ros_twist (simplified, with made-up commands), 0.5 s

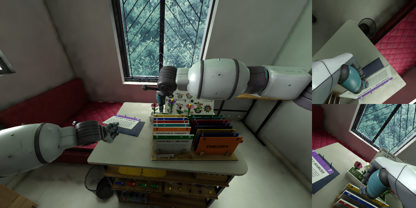R 774 -31 212, 1 0 -100, 100 -3 1, 1, tips 21 43 153, 25 74 155, 9 54 93. L 730 249 103, 96 -23 -18, 16 -8 98, 0, tips 24 -48 153, 25 -67 155, 9 -56 78. Base. Head 0 32. Camera 243 1 573, 85 0 -53, 0 -100 0

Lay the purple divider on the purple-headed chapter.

right_twist: {linear: {x: -0.057, y: -0.241, z: -0.007}, angular: {x: -0.02, y: -0.08, z: -0.21}}
right_gripper: {position: 0.000}
right_thumb: {thumb_x: 0.000, thumb_y: 0.000, thumb_z: 0.000}
right_index: {index_x: -0.002, index_y: -0.001, index_z: 0.000}
right_middle: {middle_x: 0.000, middle_y: 0.000, middle_z: 0.000}
left_twist: {linear: {x: 0.068, y: -0.020, z: -0.016}, angular: {x: 0.00, y: 0.00, z: 0.01}}
left_gripper: {position: 0.000}
left_thumb: {thumb_x: 0.000, thumb_y: 0.000, thumb_z: 0.000}
left_index: {index_x: 0.000, index_y: 0.000, index_z: 0.000}
left_middle: {middle_x: 0.000, middle_y: 0.000, middle_z: 0.000}
cmd_vel: {linear: {x: 0.000, y: 0.000}, angular: {z: 0.000}}
head: {pan: 0.00, tilt: 0.00}
